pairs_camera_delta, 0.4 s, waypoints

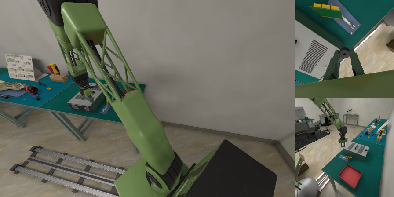R -457 23 814, -1 74 67, 68 50 -54, 26. Camera 693, 0 -74 -67

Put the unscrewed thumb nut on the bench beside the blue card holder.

position x=+79 y=+30 z=+6 rotation rx=-0.4 ry=+25.4 rz=+22.6 grip=-6
